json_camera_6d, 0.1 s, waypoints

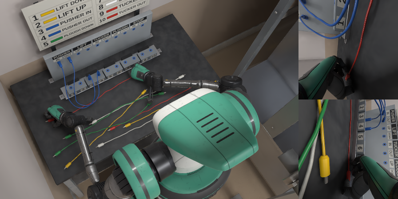R -49 -145 1690, 9 -30 95, -98 -22 3, 16, tips 17 25 106, 17 69 107, 6 44 74, -10 40 66, -22 39 60. L -472 100 1553, -67 50 55, 36 87 -35, 9, tips 17 -29 106, 18 -65 108, 6 -43 74, -10 -40 66, -22 -39 59. Base. Camera 1492, 7 -40 -91
{"right": {"position": [-0.049, -0.145, 1.690], "rotation": [-0.198, 0.928, 0.317, -0.976, -0.217, 0.027], "gripper": 0.016, "thumb": [0.017, 0.025, 0.106], "index": [0.017, 0.069, 0.107], "middle": [0.006, 0.044, 0.074], "ring": [-0.010, 0.040, 0.066], "little": [-0.022, 0.039, 0.060]}, "left": {"position": [-0.472, 0.100, 1.553], "rotation": [0.650, 0.032, 0.759, 0.361, 0.866, -0.345], "gripper": 0.009, "thumb": [0.017, -0.029, 0.106], "index": [0.018, -0.065, 0.108], "middle": [0.006, -0.043, 0.074], "ring": [-0.010, -0.040, 0.066], "little": [-0.022, -0.039, 0.059]}, "base": [0.000, 0.000, 0.000]}

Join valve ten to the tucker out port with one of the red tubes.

{"right": {"position": [-0.049, -0.145, 1.691], "rotation": [-0.198, 0.928, 0.316, -0.976, -0.218, 0.028], "gripper": 0.012, "thumb": [0.017, 0.029, 0.106], "index": [0.017, 0.065, 0.108], "middle": [0.006, 0.043, 0.075], "ring": [-0.010, 0.040, 0.066], "little": [-0.022, 0.039, 0.060]}, "left": {"position": [-0.472, 0.100, 1.553], "rotation": [0.651, 0.032, 0.759, 0.361, 0.866, -0.346], "gripper": 0.006, "thumb": [0.017, -0.032, 0.106], "index": [0.018, -0.061, 0.108], "middle": [0.006, -0.044, 0.074], "ring": [-0.010, -0.040, 0.066], "little": [-0.021, -0.040, 0.059]}, "base": [0.000, 0.000, 0.000]}
